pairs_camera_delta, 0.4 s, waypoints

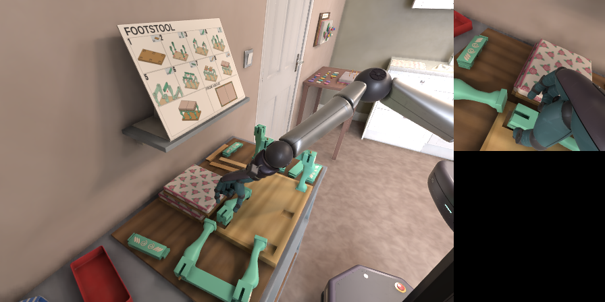R 0 170 722, -21 94 27, -84 -31 44, 32, tips 15 14 124, 15 79 125, 6 43 75, -10 40 67, -22 39 60. Base. Camera 659, 1 -84 -55

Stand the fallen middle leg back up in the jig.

position x=-3 y=+36 z=+24 rotation rx=+1.2 ry=+1.6 rz=-0.8 grip=+1 thumb thumb_x=+0 thumb_y=+0 thumb_z=+0 index index_x=+0 index_y=+1 index_z=+0 middle middle_x=+1 middle_y=+0 middle_z=+0 ring ring_x=+0 ring_y=+0 ring_z=+0 little little_x=+0 little_y=+0 little_z=+0
